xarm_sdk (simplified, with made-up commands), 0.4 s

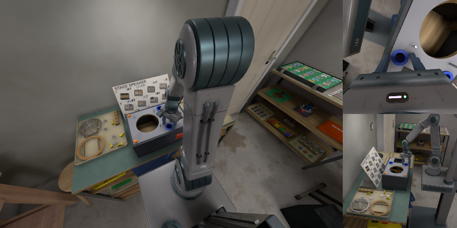R 347 -29 1031, -8 17 -98, 88 48 1, 59. Base. Camera -7 118 1598, 58 -27 -77, -42 -91 0
arm.set_servo_cartesian([346.6, -28.9, 1031.1, 179.4, -10.7, 119.0])
arm.set_gripper_position(456)
base.move(0.0, 0.0, 0.0)

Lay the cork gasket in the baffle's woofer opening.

arm.set_servo_cartesian([346.8, -26.7, 1042.4, 179.5, -10.7, 120.0])
base.move(-0.2, 0.0, 0.0)
